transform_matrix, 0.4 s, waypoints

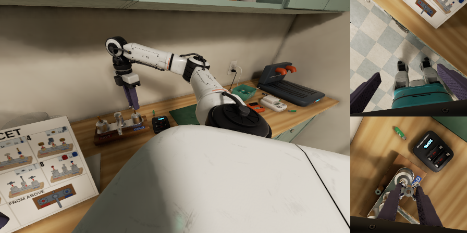R 451 -482 164, -2 0 -100, -92 39 1, 33. L 304 28 324, 0 0 -100, 0 -100 0, 128. Base. Head -71 39. Camera 97 -81 496, 25 -73 -63, -95 -32 0
right matrix: -0.388 -0.921 -0.015 0.451 -0.921 0.388 0.000 -0.482 0.006 0.014 -1.000 0.164; gripper: 0.033
left matrix: 1.000 0.002 0.002 0.304 0.002 -1.000 0.000 0.028 0.002 0.000 -1.000 0.324; gripper: 0.128
base: 0.000 0.000 0.000
head: -1.246 0.688

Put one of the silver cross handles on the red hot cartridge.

right matrix: -0.132 -0.991 -0.009 0.572 -0.991 0.132 -0.009 -0.391 0.010 0.008 -1.000 0.170; gripper: 0.000
left matrix: 1.000 0.002 0.001 0.304 0.002 -1.000 -0.002 0.029 0.001 0.002 -1.000 0.324
